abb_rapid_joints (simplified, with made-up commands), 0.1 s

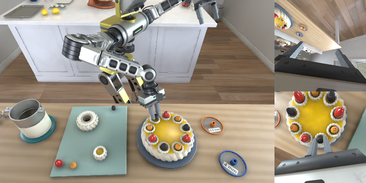R joints -27 117 16 114 -94 57 64, 444 -393 99, 34 -15 -93, -40 -92 0, 20. L joints 125 38 -81 96 -82 85 -142, 481 105 385, 56 -26 -79, 42 91 0, 110. Torso joints 372. Camera 599 -831 692, -36 62 -70, 86 51 1
T_ROB_R: MoveAbsJ [-27.3,116.9,16.3,114.1,-93.7,57.4,64.1], v10, fine, tool0;
T_ROB_R: g_MoveTo 20.4;
T_ROB_L: MoveAbsJ [124.6,38.0,-81.3,96.2,-82.0,85.4,-141.7], v10, fine, tool0;
T_ROB_L: g_MoveTo 110.0;
Set_torso [372.2];

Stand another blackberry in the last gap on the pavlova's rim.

T_ROB_R: MoveAbsJ [-28.5,117.0,16.1,114.2,-94.7,56.3,65.0], v60, fine, tool0;
T_ROB_R: g_MoveTo 19.2;
